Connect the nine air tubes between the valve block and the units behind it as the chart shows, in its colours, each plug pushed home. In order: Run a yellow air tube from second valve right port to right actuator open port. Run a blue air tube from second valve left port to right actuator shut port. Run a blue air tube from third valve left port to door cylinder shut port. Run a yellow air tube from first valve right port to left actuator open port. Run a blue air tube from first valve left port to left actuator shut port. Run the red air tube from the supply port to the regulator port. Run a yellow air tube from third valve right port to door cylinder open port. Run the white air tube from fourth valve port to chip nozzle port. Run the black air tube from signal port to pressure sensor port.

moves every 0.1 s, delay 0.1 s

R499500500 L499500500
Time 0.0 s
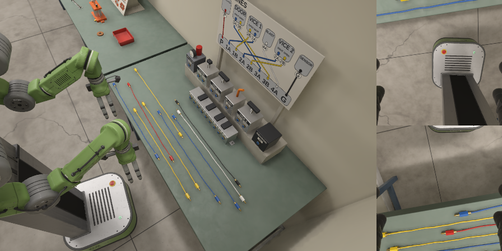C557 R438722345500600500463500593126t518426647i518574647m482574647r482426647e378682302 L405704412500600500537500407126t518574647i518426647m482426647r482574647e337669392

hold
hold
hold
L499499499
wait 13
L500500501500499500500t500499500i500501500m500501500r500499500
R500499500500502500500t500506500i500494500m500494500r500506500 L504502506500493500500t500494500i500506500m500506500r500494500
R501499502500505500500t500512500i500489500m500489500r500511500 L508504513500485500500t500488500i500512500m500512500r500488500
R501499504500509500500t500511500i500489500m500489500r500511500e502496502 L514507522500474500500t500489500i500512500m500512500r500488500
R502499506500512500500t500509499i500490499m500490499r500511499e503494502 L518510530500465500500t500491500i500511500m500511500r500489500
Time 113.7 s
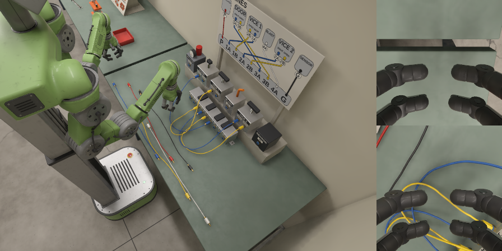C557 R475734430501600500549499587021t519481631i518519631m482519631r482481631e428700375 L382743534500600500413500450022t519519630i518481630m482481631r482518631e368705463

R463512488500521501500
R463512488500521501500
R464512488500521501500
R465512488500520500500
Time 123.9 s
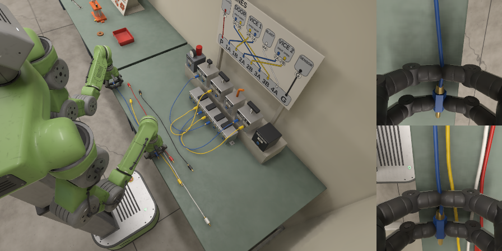C557 R457755377500600500584500554000t518498629i518506628m482512629r482489629e422712311 L388755489500600501414500449000t519507630i518496630m482489630r482512630e375712415

R506464513500486500500 L526462487499512500500m500512493r500487493
R508471514500483500500 L533472482499516500500t500491494i500513491m500513492r500486492
R510479513500482500500 L536482480500518500500i500514491m500514492
R511485513500482500500 L536487479499519500500t500490493i500515490m500515491r500485491
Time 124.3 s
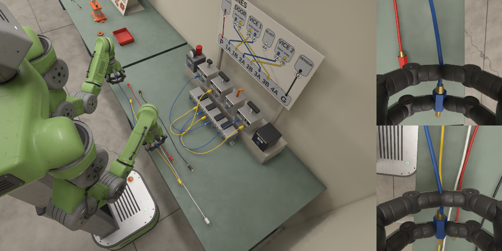C557 R459744382500600500573500569000t518497629i518507629m482512629r482489629e425705318 L398744484500600500407500464000t519507630i518496630m482488630r482512630e377706414

R511487513500482500500 L536489479499519500500r500484491
R510488512500482500500 L535489478499519499500t500489492i500516489m500516490r500483490
R510489512501482500500 L535489477500519499500i500517488m500517489
R510489512501482500500 L534489476500519499500t500488492m500518489r500482489
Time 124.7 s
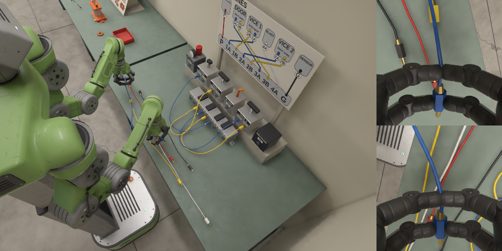C557 R464739388500600500550500587000t518497629i518507629m482512629r482489629e429700324 L415739474500600500400500493000t519507630i518496630m482489630r482512630e379703411

R511489512501482500500 L534489476500519500500i500518487m500518488r500481488
R511490511500482500500 L533489476499518500500t500487491i500519487m500519488
R511490512500482499500 L533489476499518499500i500520486m500520487r500480487
R510489512501482499500 L532489476499519499500t500487490i500520485r500479486
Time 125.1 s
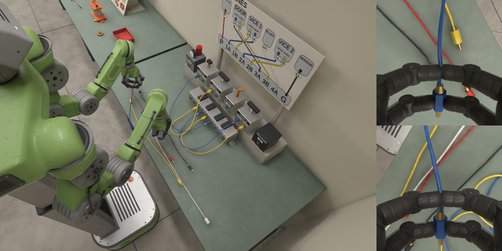C557 R468735392500600500529501596000t518497629i518507629m482512629r482489629e432695330 L427735466499600500401499516000t519507630i518496630m482489630r482512630e382699410

R509489512501483500500 L531489476500519499500t500486490i500521485m500521486r500478486
R509490510500485500500 L528489478500517499500t499486489i500521484m500522485r500478485
R508492508500487500500 L523491482500513499500t499485489i500522483r500477485
R504495505501492500500 L514495489499508500500m500523484r500476484
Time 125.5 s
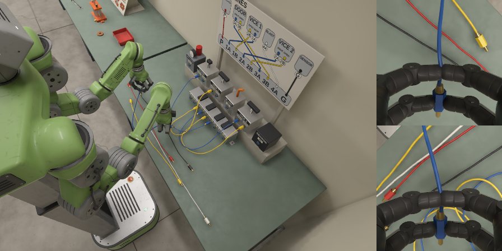C557 R473731397500600499506501600000t518497629i518507629m482512629r482489629e436691334 L439731457500600500409500541000t518507630i518496630m482489630r482512630e385696409

L505498496t500484488i500523482m500524483r500476483
R499499499 Li500524481
L499499499500500499500t501484487i500524480m500525481r500475481
L499499499t501483487i500525480m500526481r500474481
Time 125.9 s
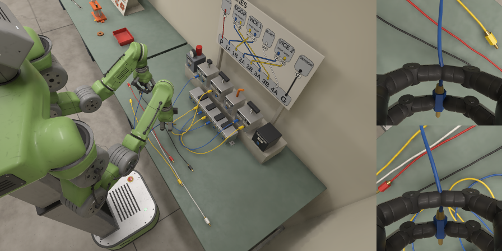C557 R473730398500600500501500600000t518497629i518507629m482512629r482489629e436691335 L442730455500600500411500545000t518507630i518496630m482488630r482512630e386695409

Lt500483486i500526479m500526480
Lt500482486i500526478m500527480r500473480
Lm500527479r500472479
Lt500482485i500527477m500528478r500472478
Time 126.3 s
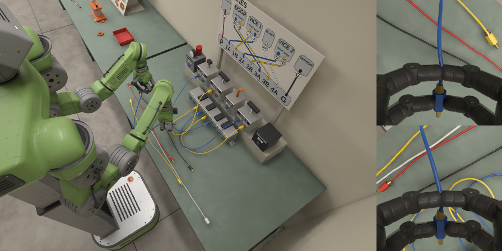C557 R473730398500600500501500600000t518497629i518507629m482512629r482489629e436691335 L442730455500600500411500545000t519506630i518496630m482489630r482512630e386695409

B501499500
B509493500
B521484500
B533476500
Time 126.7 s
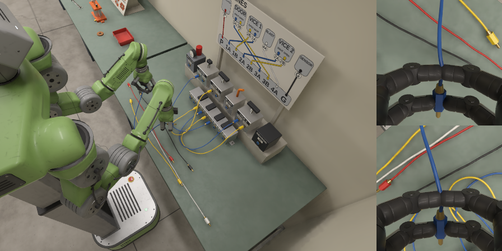C557 R478730398501600500501500600000t518497629i518507629m482512629r482489629e440691334 L446730454501600500411501545000t518506630i518496630m482489630r482512630e391695409

B539471500
B539471500
B532477500
B518487500
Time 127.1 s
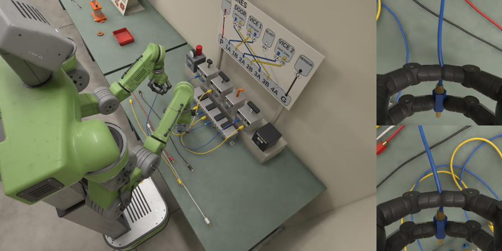C557 R499731396499600501502499600000t518497629i518507629m482512629r482489629e459691333 L467731453499600500411499545000t518506630i518496630m482489630r482512630e409695407

hold
hold
hold
R501500500499500500500
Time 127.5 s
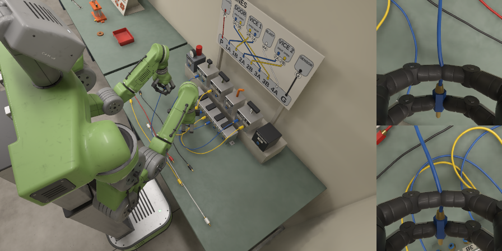C557 R496730396501600500501499600000t518497629i518507629m482512629r482489629e460691332 L464730453501600500411501545000t518506630i518496630m482489630r482512630e410695407

hold
hold
hold
hold
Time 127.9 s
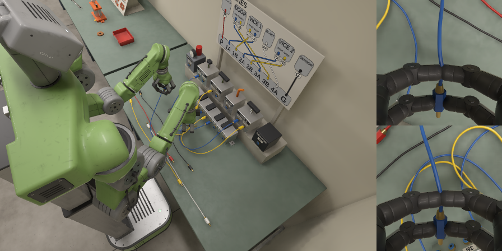C557 R499731396499600500501500600000t518497629i518507629m482512629r482489629e461690333 L467731453500600500411500545000t518506630i518496630m482489630r482512630e411695407

hold
R497499499
hold
hold
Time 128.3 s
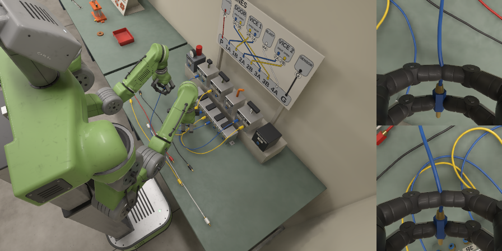C557 R498730396500600500501500600000t518497629i518507629m482512629r482489629e461691333 L466730453500600500411500545000t518506630i518496630m482489630r482512630e411695407

R501499499
hold
R502498503501498500500 L501501496500502499500
R507496513503495501500 L506506492498505498500
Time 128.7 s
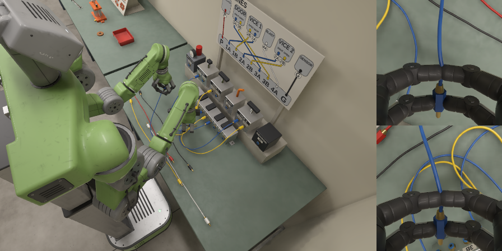C557 R499730396500600500501500600000t518497629i518507629m482512629r482489629e461690333 L467731452500600499411501546000t518506630i518496630m482489630r482512630e411695407

R513494524506491501500 L513512488496509496500e502505500
R519494533508487502500 L521517484495513494500
R522497538509484502500 L524521483495515493500
R523500541510483502500 L525523485494516493500
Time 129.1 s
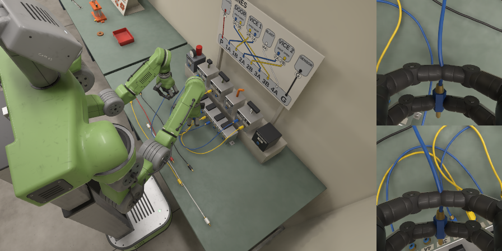C557 R507729411495599510481489598000t518497629i518507629m482512629r482489629e468690342 L476739446507599491422511562000t518506630i518496630m482489630r482512630e412700407

R523506541510483502500 L525524489494516493500
R523510540510484502500 L526525493494516492500
R524510540511484502500 L527526497494516492500
R525507539511484502500e526488524 L527526501494515492500e509506508
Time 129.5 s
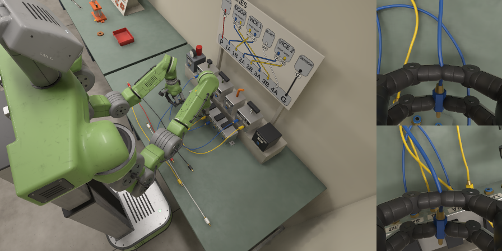C557 R515732426489598519462478590000t518497629i518507629m482512629r482489629e478689353 L485748443512597481437522574000t518506630i518496630m482489630r482512630e417705410

R524504535509487502500 L526523504495513493500
R520502528507491501500 L523518504496509495500
R513500519505495500500 L518511503498505497500t500482485
R506499508 L508504501500502498500
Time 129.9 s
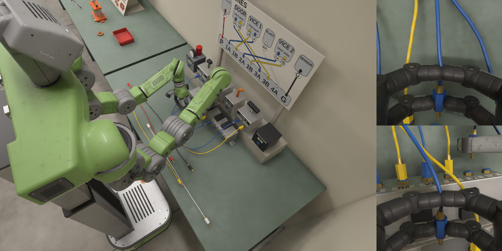C557 R524734439483595525450470581000t518497629i518507629m482512629r482489629e487682362 L496757445515595473450531581000t518506630i518496630m482488630r482512630e424705415

L501500499
hold
hold
hold
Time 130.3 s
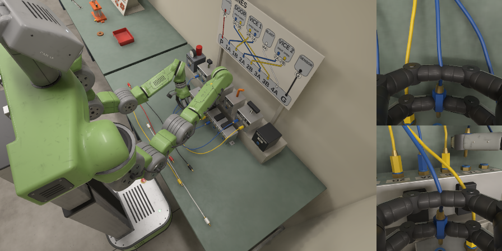C557 R524733439484595526450469581000t518497629i518507629m482512629r482489629e487682362 L496756444516595474450531581000t518506630i518496630m482488630r482512630e424706415

hold
L500499500
hold
hold
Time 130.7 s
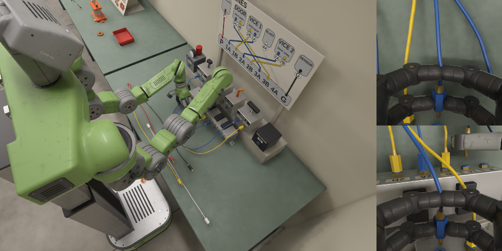C557 R524734439484595526450469581000t518497629i518507629m482512629r482489629e487682362 L496757445516595474450531581000t518506630i518496630m482488630r482512630e424705415

hold
hold
hold
hold
hold
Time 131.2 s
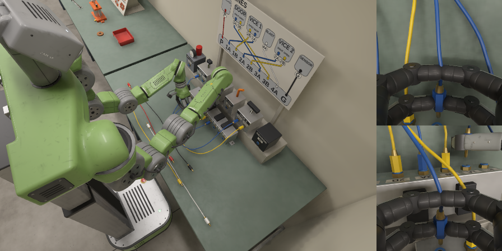C557 R524734439484595526450469581000t518497629i518507629m482512629r482489629e487682362 L496756445516595474450531581000t518506630i518496630m482488630r482512630e424705415

R501499500 L501497500500499499500
R504499501 L503496501501499498500
R505499501501499499500 L504497502
R506499501 L505498502
R506499502 L507499503
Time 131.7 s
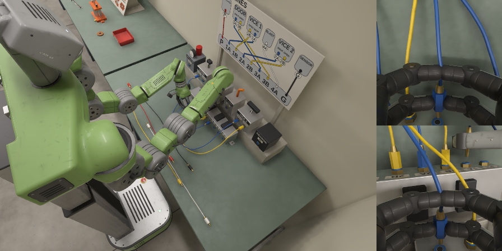C557 R526734440484595527449469580000t518497629i518507629m482512629r482489629e488681363 L498756446518595474450531581000t518506630i518496630m482488630r482512630e425705416

R507498503 L508499504
R507499503 L508499504
R508499503 L507498504
R508499504 L508498505
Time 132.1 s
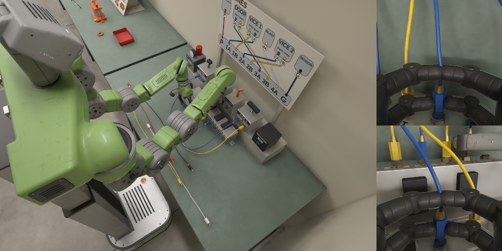C557 R529733442484595527449469581000t518497629i518507629m482512629r482489629e491678365 L500756447518595474450531581000t518506630i518496630m482489630r482512630e428704418

R508499504 L508499505
R509499504 L508498505
R509499504 L508499505
hold
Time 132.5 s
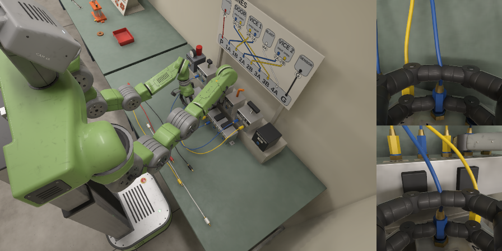C557 R531733443484595527450469581000t518497629i518507629m482512629r482489629e493676366 L502756448518595474450531581000t518506630i518496630m482489630r482512630e430703419

hold
L505498504t500482486m500528479
R505499502t501510491i500482487m500480487r500519487 Lt500491492i500516486m500519487r500481486
R504499502t501496499i500498497m500494497r500505497 Lt500509499i500493498m500499497r500501497
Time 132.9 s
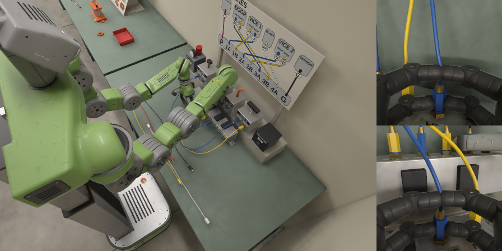C557 R531733443484595527450469581000t518497629i518507629m482512629r482489629e493676366 L502756448518595474450531581000t518506630i518496630m482488630r482512630e430703420

Rt500486501i500510501m500505501r500494501 Lt500521501i500476501m500484501r500516501
R503499501t500485502i500513503m500507502r500492502 L503499502t500523502i500473501m500480501r500519501
Rt500487501i500514503m500508502r500492502 Lr500521502
R498500498t500495500i500506501m500504501r500496501 Lt500506501i500490500m500492500r500521502
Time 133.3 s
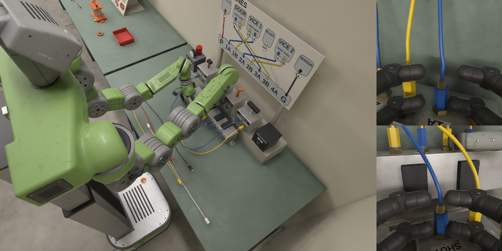C557 R532733443485595527450469581020t518481631i518517631m482518630r482482630e493676366 L504756448518595475450531581042t518530632i518472631m482472631r482519628e430703419

R497499499t500499500m500501500 L498499504i500498500m500498500r500521502
R497498500t500502500i500499500 L498498505r500521502
R499495500 L498495504t500499499r500515501
R500486495 L495487503
